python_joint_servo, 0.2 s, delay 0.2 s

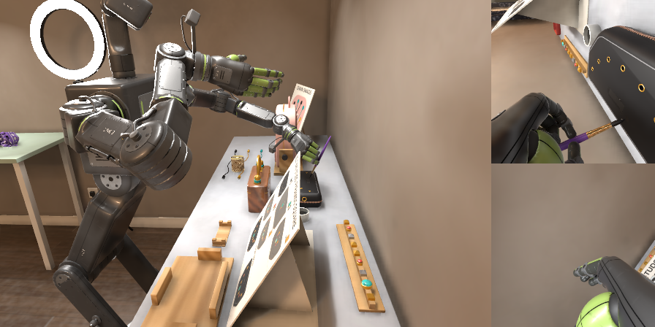R joints 86 38 -50 142 -135 88 -8, 411 -18 509, 45 89 -2, 82 -43 -38, 96, tips 15 -12 123, 21 106 124, 4 106 125, -13 107 122, -28 104 102. L joints 44 71 -63 89 138 -23 -136, 563 352 123, 82 3 -57, -6 100 -3, 0, tips 17 -35 106, 19 -54 108, 7 -45 63, -10 -43 56, -22 -42 51. Torso joints 457. Base. Camera 557 -863 577, -21 91 -35, 98 21 -5
right.servo_j([1.496, 0.655, -0.881, 2.479, -2.361, 1.542, -0.142])
right.gripper.move(0.096)
right.move_thumb(0.015, -0.012, 0.123)
right.move_index(0.021, 0.106, 0.124)
right.move_middle(0.004, 0.106, 0.125)
right.move_ring(-0.013, 0.107, 0.122)
right.move_little(-0.028, 0.104, 0.102)
left.servo_j([0.775, 1.234, -1.099, 1.559, 2.401, -0.400, -2.370])
left.gripper.move(0.000)
left.move_thumb(0.017, -0.035, 0.106)
left.move_index(0.019, -0.054, 0.108)
left.move_middle(0.007, -0.045, 0.063)
left.move_ring(-0.010, -0.043, 0.056)
left.move_little(-0.022, -0.042, 0.051)
torso.move(0.457)
base.move(0.000, 0.000, 0.000)

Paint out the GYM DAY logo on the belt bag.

right.servo_j([1.495, 0.655, -0.881, 2.479, -2.362, 1.542, -0.142])
left.servo_j([0.837, 1.217, -1.190, 1.586, 2.387, -0.341, -2.342])
left.move_thumb(0.018, -0.041, 0.104)
left.move_index(0.020, -0.048, 0.104)
left.move_ring(-0.011, -0.042, 0.057)
